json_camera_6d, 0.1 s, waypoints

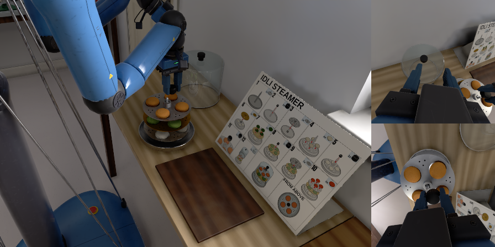R -46 -119 1021, -4 78 63, 84 -31 44, 31. L -16 -342 1129, 73 55 41, -3 62 -78, 52. Base. Camera 744, 5 -78 -63
{"right": {"position": [-0.046, -0.119, 1.021], "rotation": [-0.538, -0.547, 0.641, 0.842, -0.311, 0.442], "gripper": 0.031}, "left": {"position": [-0.016, -0.342, 1.129], "rotation": [0.686, -0.555, -0.471, -0.034, 0.623, -0.782], "gripper": 0.052}, "base": [0.000, 0.000, 0.000]}

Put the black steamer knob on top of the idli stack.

{"right": {"position": [-0.057, -0.113, 1.022], "rotation": [-0.537, -0.550, 0.639, 0.842, -0.303, 0.447], "gripper": 0.020}, "left": {"position": [-0.015, -0.342, 1.130], "rotation": [0.686, -0.555, -0.471, -0.033, 0.623, -0.782], "gripper": 0.052}, "base": [0.000, 0.000, 0.000]}
